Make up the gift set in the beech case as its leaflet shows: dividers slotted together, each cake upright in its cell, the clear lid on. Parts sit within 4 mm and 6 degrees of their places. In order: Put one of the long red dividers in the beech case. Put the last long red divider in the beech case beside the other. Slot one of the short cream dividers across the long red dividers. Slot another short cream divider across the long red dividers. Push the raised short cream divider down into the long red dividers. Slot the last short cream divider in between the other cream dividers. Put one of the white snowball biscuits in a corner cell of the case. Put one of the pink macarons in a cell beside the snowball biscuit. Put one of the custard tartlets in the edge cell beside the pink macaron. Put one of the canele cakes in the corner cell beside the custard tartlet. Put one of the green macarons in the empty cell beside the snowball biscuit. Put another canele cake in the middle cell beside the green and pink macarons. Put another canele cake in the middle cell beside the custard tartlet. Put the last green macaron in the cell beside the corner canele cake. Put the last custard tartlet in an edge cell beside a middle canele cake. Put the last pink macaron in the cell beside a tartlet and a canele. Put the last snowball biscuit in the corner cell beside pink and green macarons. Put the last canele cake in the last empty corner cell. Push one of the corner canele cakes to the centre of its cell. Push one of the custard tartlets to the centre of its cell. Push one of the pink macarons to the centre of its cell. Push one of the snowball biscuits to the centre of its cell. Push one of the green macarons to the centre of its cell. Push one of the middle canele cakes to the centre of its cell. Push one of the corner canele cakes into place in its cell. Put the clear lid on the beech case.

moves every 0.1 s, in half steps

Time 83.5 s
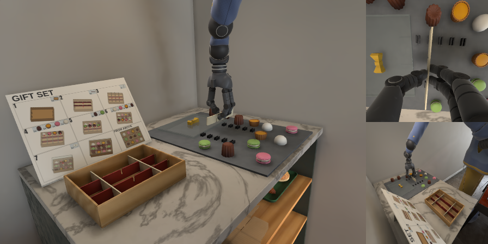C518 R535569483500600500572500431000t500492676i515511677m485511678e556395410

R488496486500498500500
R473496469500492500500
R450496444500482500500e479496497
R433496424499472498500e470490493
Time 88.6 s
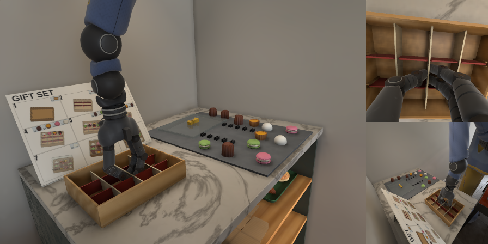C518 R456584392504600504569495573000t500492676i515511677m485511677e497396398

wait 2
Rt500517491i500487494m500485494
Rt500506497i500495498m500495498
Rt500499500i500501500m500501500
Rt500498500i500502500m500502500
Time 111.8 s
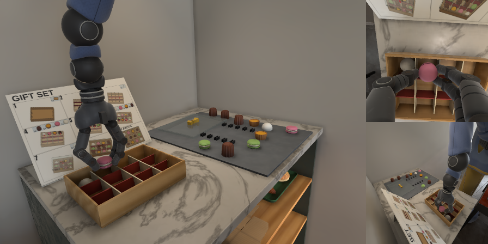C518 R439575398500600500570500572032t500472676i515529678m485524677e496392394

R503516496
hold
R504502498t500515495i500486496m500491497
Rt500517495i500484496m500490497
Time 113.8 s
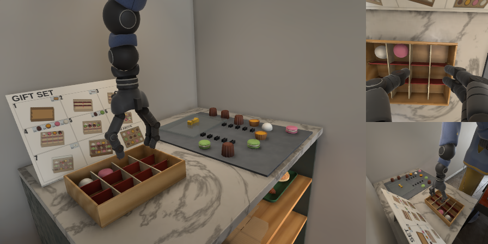C518 R463568409500600500572500569080t500448676i515551678m485550678e512382393

R622500553502506499500e548492512
R622500553502508499500e546496511
R623500555499508498500e544498512
R623500555499508498500e541500511
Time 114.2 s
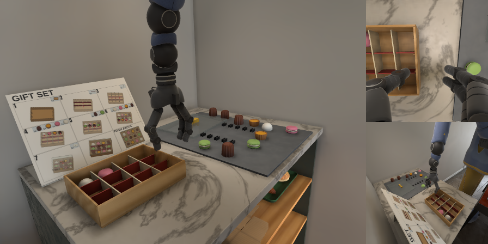C518 R489569421500600500576500566080t500448676i515551678m485550678e524379394

R623500555502508499500
R623498555502508499500
R622498553501508497500
R622500553501508497500
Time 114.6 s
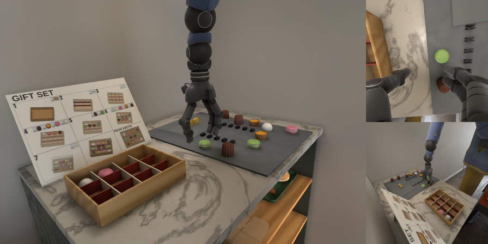C518 R515569432500600500579500561080t500448676i515551678m485550678e533378395

R621502554500508500500
R621500556500508500500
R621500556502506499500
R621500554501506497500
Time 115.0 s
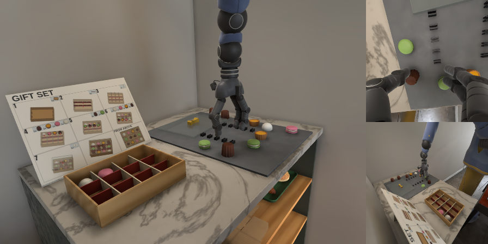C518 R541570444500600500582500557080t500448676i515551678m485550678e542380398

R621500554501506497500
R617500551502506499500
R607500545
R581498533502502499500
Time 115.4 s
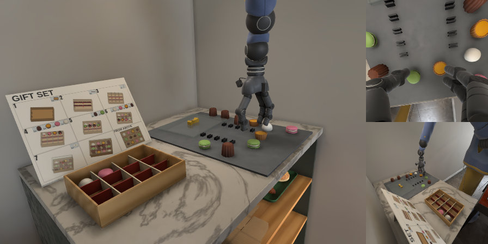C518 R565571455500600500584500553080t500448676i515551678m485550678e549385403

R551496522
R522498509
hold
R498498496
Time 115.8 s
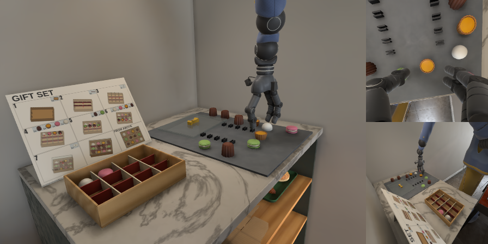C518 R572571459500600500585500553080t500448676i515551678m485550678e551387404

hold
hold
hold
R496498497
hold
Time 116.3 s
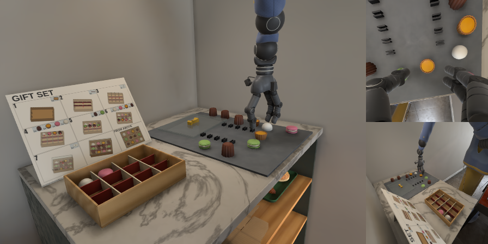C518 R572571458500600500585499553080t500448676i515551678m485550678e551387404

hold
R498496496
hold
hold
R499508498t500509500i500492500m500492500
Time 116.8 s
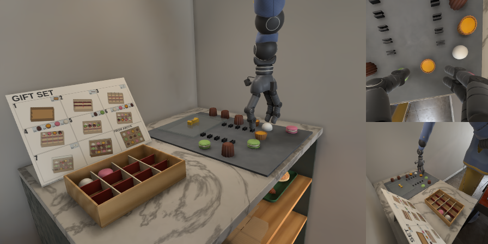C518 R572571458501600500585499553080t500448676i515551678m485550678e551386404

R499518498498502501500t500502500i500498500m500498500e508526521
R499526498t500509500i500493500m500493500e510532524
R502528499t500505500i500495500m500495500
R501532497
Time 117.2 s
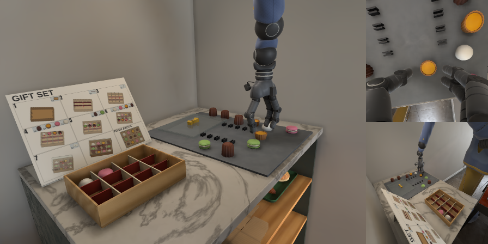C518 R572576458500600499585500552066t500455677i515545678m485544678e552391407

R498536496t500504500i500495500m500495500
R499534498t500505499
R501526497t500513498i500491499m500491499
R501514497t500503500i500498500m500498500
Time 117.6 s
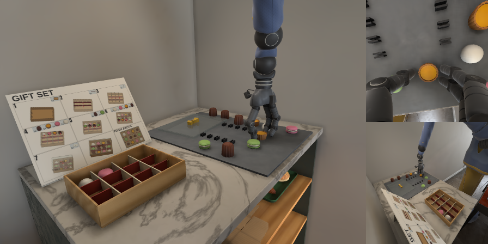C518 R572584458500600499585500552054t500462676i515539678m485539678e552397411

Rt500497501m500501500
R498498496i500503501
hold
Rt500505500i500497500m500497500
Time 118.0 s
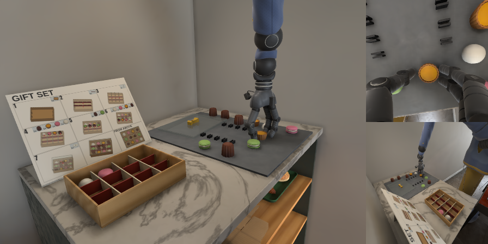C518 R572584458500600500585500552056t500460677i515538678m485539678e552397411

Rt500512500i500489500m500489500
Rt500503499i500498500m500498500
Rt500505499i500495500m500496500
Rt500505498i500495499m500496499
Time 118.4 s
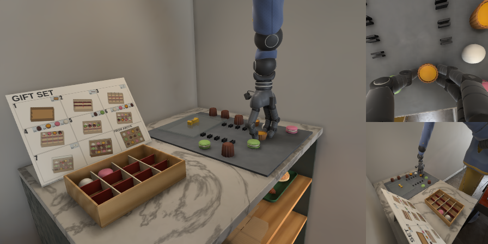C518 R572584458500600500585500552044t500466676i515533678m485533678e552397411

Rt500506499
R499498498
R499496498m500498500
Ri500495499
R499494498
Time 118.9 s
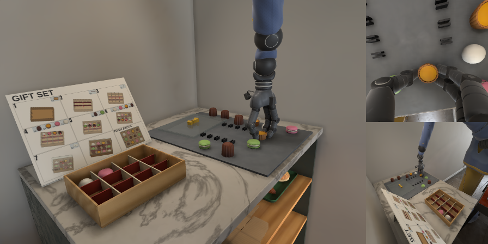C518 R572584458500600500585500552037t500470676i515531678m485529677e552397411

R499488498m500499500
R501470497t500503500
R501454497
R501452497
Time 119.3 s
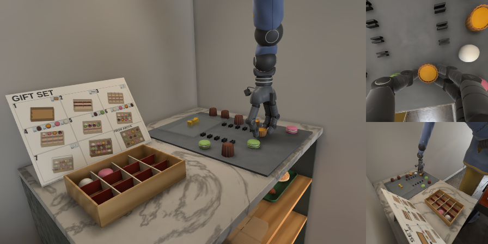C518 R572579458500600500585500552037t500470676i515531678m485528677e552393409

R499462498
R500478500t500501500i500496500m500501501
hold
hold
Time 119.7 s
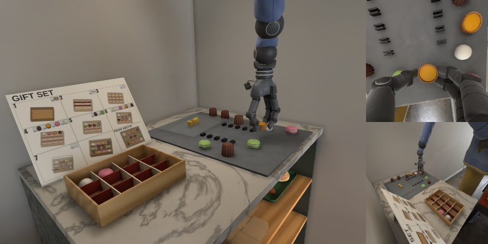C518 R572574458500600500585500552038t500469676i515531678m485529678e551389406

Rt500503499
R498494496
R495482494e506496499
R485468492e502486490
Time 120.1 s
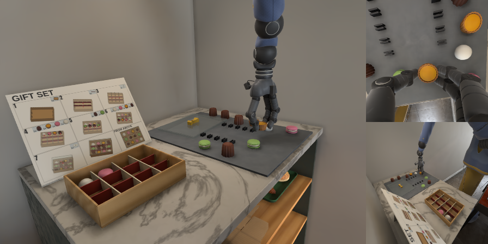C518 R571573458500600500585500552037t500470676i515531678m485529678e552388405

R456460479
R427462465500498500500
R401472458500496500500
R387484453
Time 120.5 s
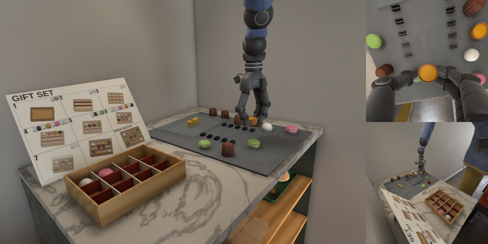C518 R557566452500600500584500554037t500470676i515531678m485529678e547380399

R385494452500494500500
R385496452500492500500
R386498449498492501500e466498495
R385498448499494503500
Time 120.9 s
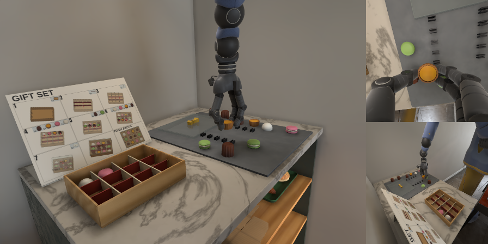C518 R533566442501600500582499557037t500470676i515531678m485529678e538377395

R384496450499492503500
R386496449500492500500
R387496451500492500500
R384498450499492503500
